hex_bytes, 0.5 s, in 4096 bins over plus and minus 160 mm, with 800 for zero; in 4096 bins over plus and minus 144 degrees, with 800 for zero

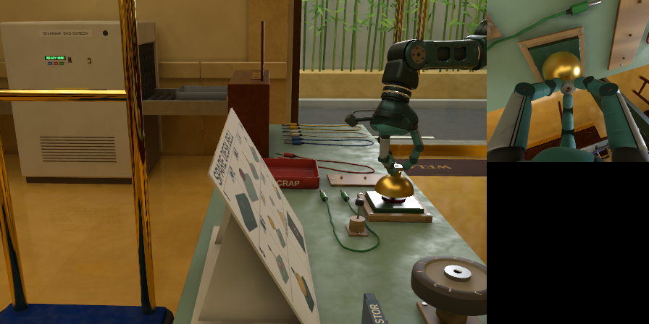R 349 328 1044, 19 96 19, 67 -27 69, 24, tips 0 -20 153, 18 10 153, -18 10 153. Base. Camera 1323, 0 29 96, 100 0 0

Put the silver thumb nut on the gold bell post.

7F580E806800869692C0F8007AD8018478258047C1824805800800800
